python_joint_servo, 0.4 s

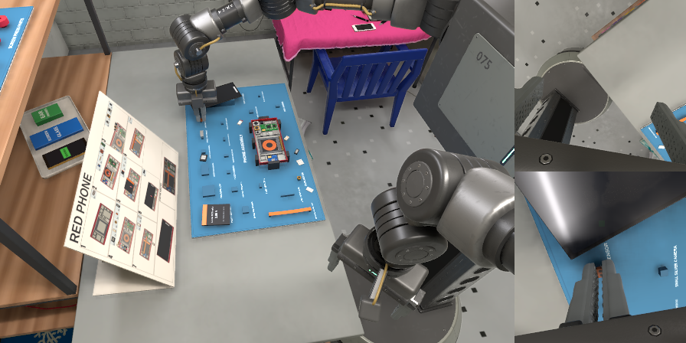R joints 85 39 -114 52 -66 13 22, 602 -480 30, 0 0 -100, -100 9 0, 6. L joints 124 27 -117 133 -62 15 -132, 402 189 245, 0 0 -100, 59 -81 0, 110. Torso joints 754. Base. Camera 623 349 836, -14 -58 -80, -97 23 0
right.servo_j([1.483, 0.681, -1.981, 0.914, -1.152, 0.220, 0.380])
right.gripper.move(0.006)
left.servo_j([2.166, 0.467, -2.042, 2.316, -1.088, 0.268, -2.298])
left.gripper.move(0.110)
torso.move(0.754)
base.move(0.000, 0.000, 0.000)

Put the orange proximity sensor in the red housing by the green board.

right.servo_j([1.498, 0.689, -1.978, 0.931, -1.167, 0.217, 0.383])
right.gripper.move(0.000)
left.servo_j([2.166, 0.467, -2.042, 2.317, -1.088, 0.267, -2.297])
